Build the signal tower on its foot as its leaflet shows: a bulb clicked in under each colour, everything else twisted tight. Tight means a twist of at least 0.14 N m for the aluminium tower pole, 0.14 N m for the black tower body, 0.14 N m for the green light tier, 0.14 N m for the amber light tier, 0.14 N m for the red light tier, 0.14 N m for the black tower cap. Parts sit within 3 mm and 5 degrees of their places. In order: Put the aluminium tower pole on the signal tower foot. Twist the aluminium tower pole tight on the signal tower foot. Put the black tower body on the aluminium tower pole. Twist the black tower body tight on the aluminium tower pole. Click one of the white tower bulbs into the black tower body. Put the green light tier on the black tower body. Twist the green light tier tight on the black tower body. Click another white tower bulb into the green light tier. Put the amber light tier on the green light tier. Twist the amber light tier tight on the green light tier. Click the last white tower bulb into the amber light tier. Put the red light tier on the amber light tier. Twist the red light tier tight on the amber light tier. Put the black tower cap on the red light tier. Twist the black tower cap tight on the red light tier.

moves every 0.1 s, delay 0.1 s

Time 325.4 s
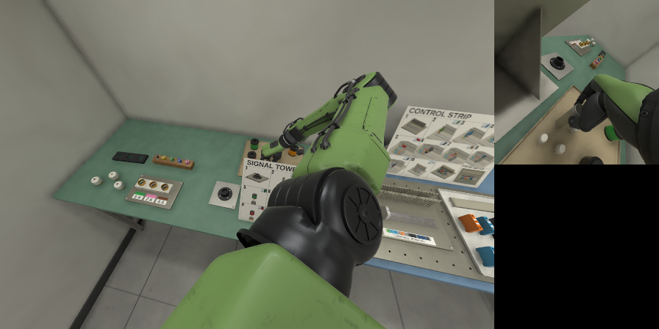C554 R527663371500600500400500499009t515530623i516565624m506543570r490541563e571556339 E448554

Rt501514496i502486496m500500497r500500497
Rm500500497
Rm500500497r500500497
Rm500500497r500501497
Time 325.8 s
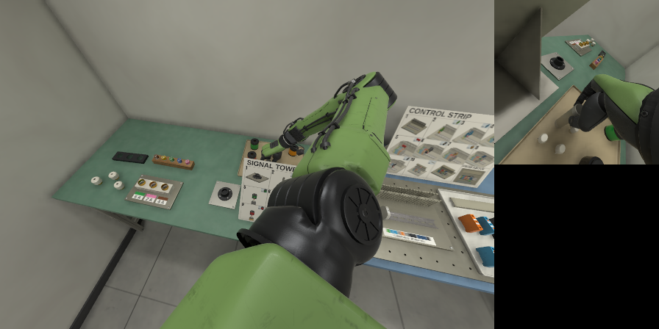C554 R527664371500600500400500499008t515530623i516564624m506543567r490541560e571556339 E448554

hold
R500496502498500500500m500501497r500501498
R500489505495499500500
R497485507493499501500r500501498
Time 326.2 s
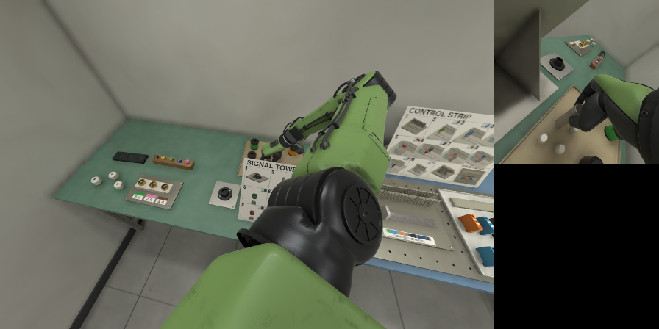C554 R527662372499600497400499498009t515530623i516564624m506544564r490542557e569555340 E448554

R491485506494501501500
R478487504496503501500
R463486501498505500500
R452485499500507500500
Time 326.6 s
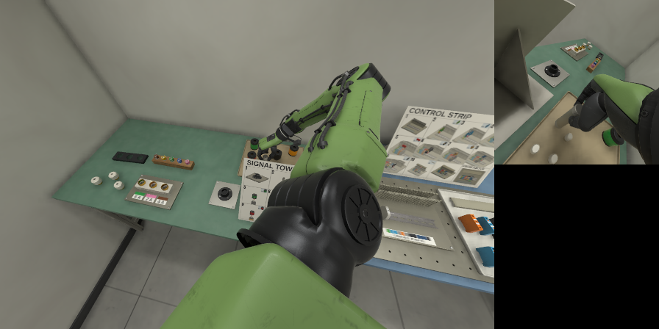C554 R518656374498600490400498502009t515530623i516564624m506544563r490543556e565552342 E448554

R448484496502508501500
R447482493503509502500
R449480490504510502500
R451478486505510503500
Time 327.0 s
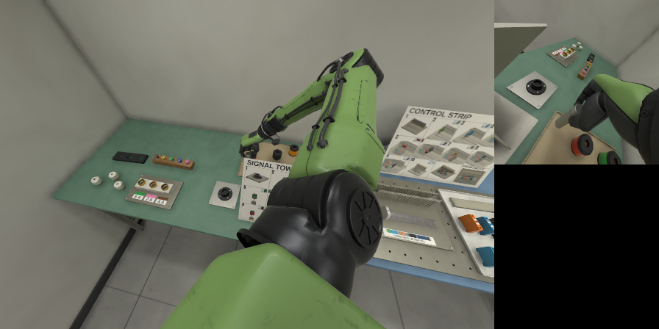C554 R497649371496600494401497514009t515530623i516564624m506544563r490543556e559546345 E448554

R453476482506511503500
R458475478507511504500
R465474474507512506500
R475476471507512507500
